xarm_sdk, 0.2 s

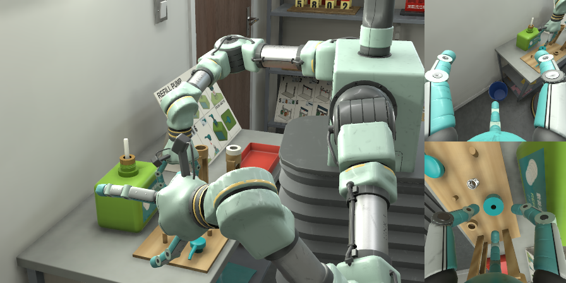R 481 -79 103, 2 0 -100, 54 -84 1, 65, tips 0 -40 147, 35 21 147, -35 20 147. L 370 479 372, 73 -54 -42, -44 -84 31, 142, tips 0 82 147, 71 -41 147, -71 -41 147. Base. Camera 104 1199 813, 20 -90 -40, -98 -22 -1
right.set_servo_cartesian([481.1, -78.6, 102.8, 179.5, -0.9, 32.8])
right.set_gripper_position(389)
right.move_thumb(0.0, -40.5, 146.6)
right.move_index(35.0, 20.6, 146.9)
right.move_middle(-35.2, 20.2, 147.1)
left.set_servo_cartesian([369.8, 478.5, 372.0, 143.0, -58.6, 5.3])
left.set_gripper_position(850)
left.move_thumb(0.0, 82.0, 146.6)
left.move_index(71.1, -41.0, 146.5)
left.move_middle(-71.1, -41.0, 146.5)
base.move(0.0, 0.0, 0.0)

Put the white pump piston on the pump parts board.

right.set_servo_cartesian([505.1, -79.5, 163.6, 179.9, -3.7, 16.8])
right.set_gripper_position(397)
right.move_thumb(0.0, -40.9, 146.6)
right.move_index(35.9, 21.0, 146.9)
right.move_middle(-35.9, 20.7, 147.1)
left.set_servo_cartesian([370.1, 478.7, 371.7, 143.1, -58.6, 5.3])
